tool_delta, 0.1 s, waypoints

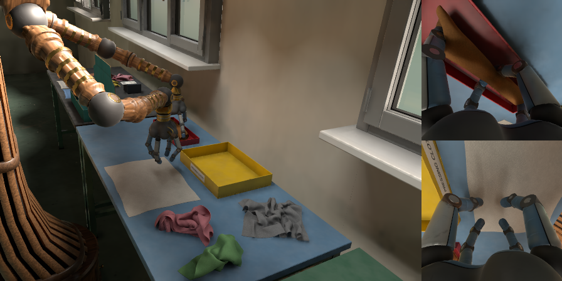R -173 719 1433, 0 100 0, -96 0 28, 60, tips 0 -40 179, 40 0 179, 0 40 179, -39 0 179. L -163 776 1919, 0 100 0, 88 0 48, 14, tips 0 16 176, 119 0 176, 0 -18 176, -119 0 176. Base. Camera 808, 2 40 92, 100 -6 0

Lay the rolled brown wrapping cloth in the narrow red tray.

R500500500499500500500t500500500i500500500m500500501r500500500 L501507506499500500487t500492495i498501501m500516491r503500502 B500500500
